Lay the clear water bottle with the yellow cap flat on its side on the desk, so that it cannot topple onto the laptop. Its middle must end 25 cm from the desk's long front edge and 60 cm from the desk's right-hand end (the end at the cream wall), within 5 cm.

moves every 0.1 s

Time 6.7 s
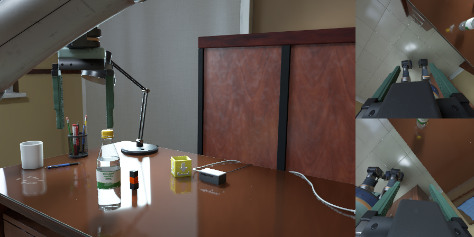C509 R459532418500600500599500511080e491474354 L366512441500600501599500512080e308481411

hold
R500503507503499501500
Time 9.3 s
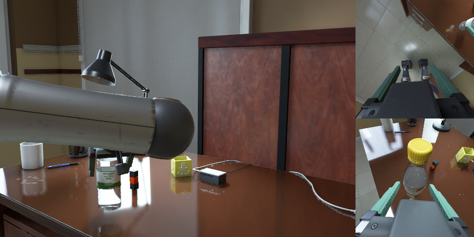C509 R456575484478571567595501530080e497525376 L366512441500600501599500512080e308481411

R493521520
R496513513
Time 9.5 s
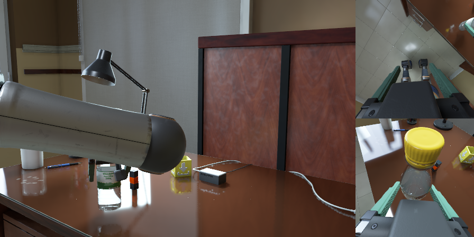C509 R455580487478571567595500530080e495532381 L366512441500600501599500512080e308481411

R498506506
hold
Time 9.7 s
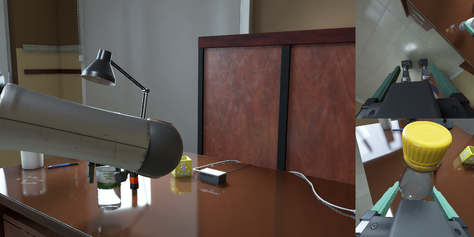C509 R455581489478571568595500530080e494534382 L366512441500600501599500512080e308481411

R500500500
R500500500500500500460
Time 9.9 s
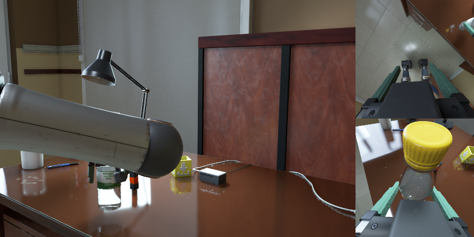C509 R455581488479570568595500530079e494534382 L366512441500600501599500512080e308481411

R500500500500500500460
R500500500500500500460
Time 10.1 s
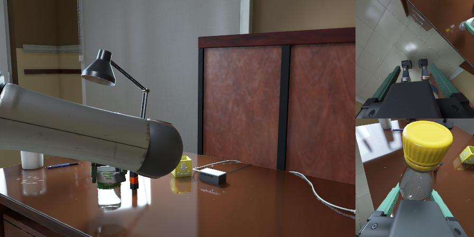C509 R455581488478571568595500530066e493534382 L366512441500600501599500512080e308481411

R500500500500500500460
R500500500500500500490
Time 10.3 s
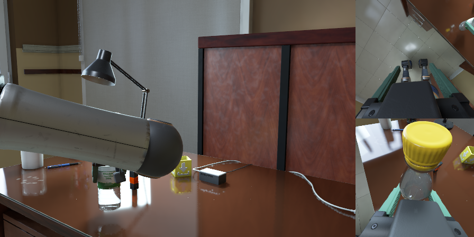C509 R455581489478570568595500530061e493534382 L366512441500600501599500512080e308481411

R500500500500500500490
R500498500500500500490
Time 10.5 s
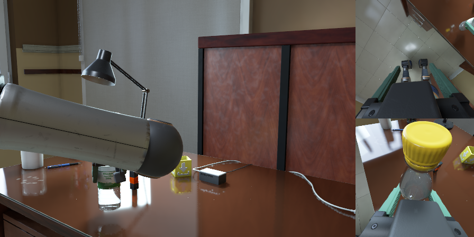C509 R455581489479570568595500530061e493534382 L366512441500600501599500512080e308481411

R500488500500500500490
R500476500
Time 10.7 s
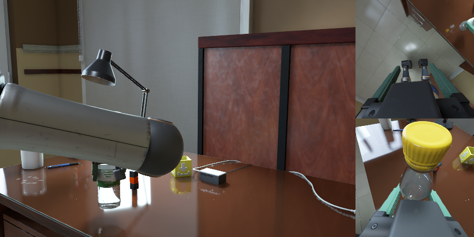C509 R455579488478571567595500530061e494533382 L366513442500600501599500512080e308481411

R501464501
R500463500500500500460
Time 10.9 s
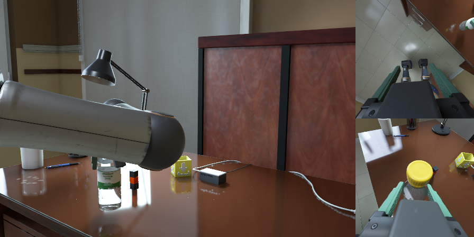C509 R455571489479570568595500530063e494531382 L366512441500600501599500512080e308481411

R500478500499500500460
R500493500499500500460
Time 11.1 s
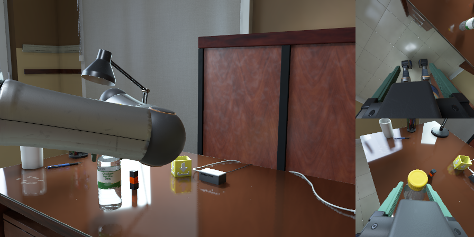C509 R455566488479571567595500530063e495529382 L366512441500600501599500512080e308481411

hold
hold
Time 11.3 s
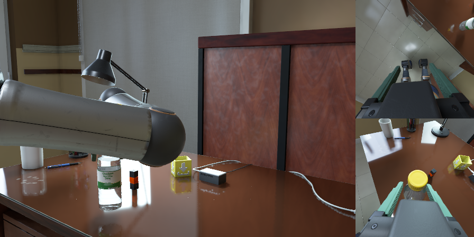C509 R455566488479571567595500530064e494529383 L366512441500600501599500512080e308481411

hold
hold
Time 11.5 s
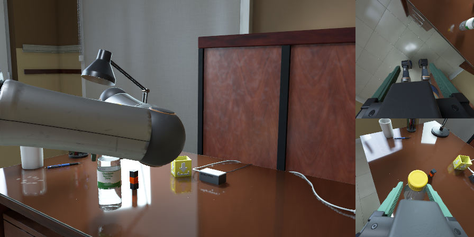C509 R455565488479571567595500530064e494529383 L366512441500600501599500512080e308481411

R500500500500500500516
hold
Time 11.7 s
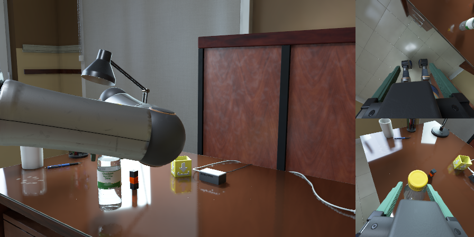C509 R455565488479571567595500530066e494529383 L366512441500600501599500512080e308481411

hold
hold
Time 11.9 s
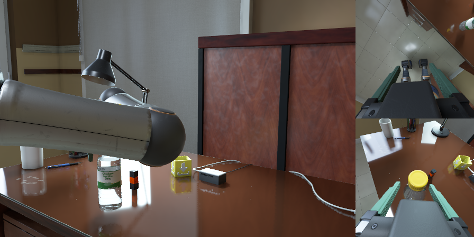C509 R455565488479571567595500530080e494529383 L366512441500600501599500512080e308481411

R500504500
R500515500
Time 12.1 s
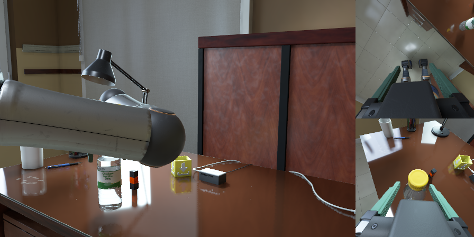C509 R455567488479571567595500530080e494530383 L366512441500600501599500512080e308481411

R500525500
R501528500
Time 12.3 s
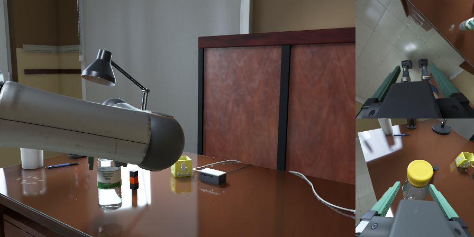C509 R455573489479571567595500530080e494531382 L366512441500600501599500512080e308481411

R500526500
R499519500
